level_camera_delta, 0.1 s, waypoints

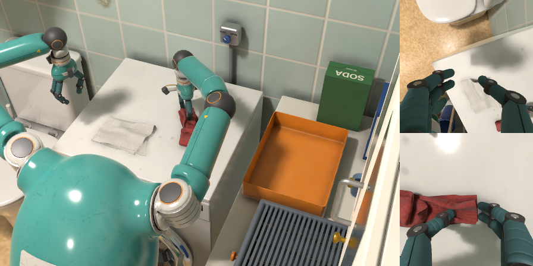R -83 1312 1358, 1 100 0, -24 0 97, 41, tips 0 -29 145, 12 29 146, -12 29 147. L -471 1176 1312, 0 100 1, 70 -1 72, 43, tips 0 30 146, 12 -30 146, -12 -29 147. Base. Camera 2181, -2 72 69, 100 3 0

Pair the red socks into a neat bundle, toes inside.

R500503500500500500501t500499500i500500500m500500500 L501500500500499499500t500500500m500500500 B500500500
